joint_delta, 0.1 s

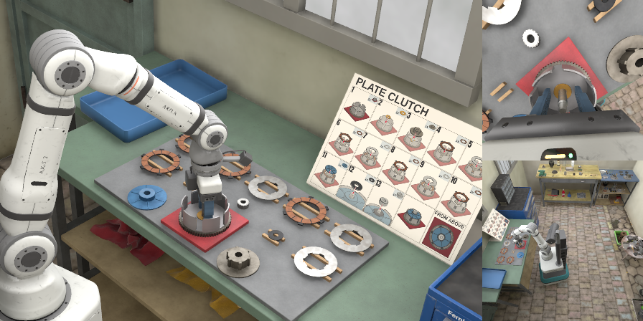R joints 33 11 122 0 47 15, 406 -225 50, 0 0 -100, -74 -67 0, 47. Torso joints 345. Base. Camera -766 -903 1176, 72 37 -59, 48 -87 5

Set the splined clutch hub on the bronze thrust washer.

R500489493500518500518 B500500500
